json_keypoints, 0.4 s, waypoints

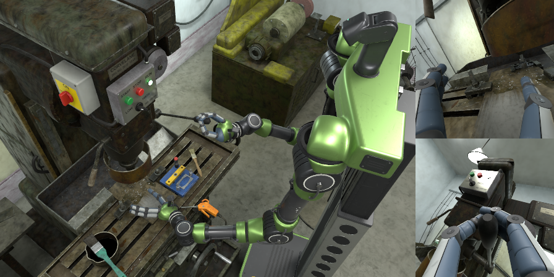R 505 36 384, 70 36 62, -1 -86 51, 0, tips 0 -2 142, 12 0 144, -12 3 146. L 663 273 78, 100 -3 9, 1 -90 -44, 126, tips 0 75 146, 12 -74 147, -12 -74 147. Base. Camera 147 871 1355, 24 -60 -77, -93 -37 1
{"right": {"points": [420.8, -7.3, 310.2, 504.8, 44.4, 379.3, 504.7, 27.2, 389.5], "thumb": [0.0, -1.6, 141.9], "index": [11.5, 0.0, 144.1], "middle": [-11.5, 3.5, 145.7]}, "left": {"points": [543.5, 277.3, 66.6, 663.7, 207.8, 45.3, 662.2, 338.9, 109.8], "thumb": [0.0, 75.2, 145.5], "index": [11.5, -74.1, 146.5], "middle": [-11.5, -74.1, 146.5]}, "base": [0.0, 0.0, 0.000]}

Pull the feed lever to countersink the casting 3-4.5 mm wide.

{"right": {"points": [414.1, -8.5, 300.1, 499.0, 43.0, 368.2, 498.9, 25.7, 378.4], "thumb": [0.0, 19.5, 127.1], "index": [11.5, -17.1, 134.0], "middle": [-11.5, -18.3, 133.1]}, "left": {"points": [543.2, 276.8, 67.4, 663.4, 207.4, 46.0, 661.8, 338.4, 110.7], "thumb": [0.0, 74.6, 145.4]}, "base": [-0.2, 0.0, 0.000]}
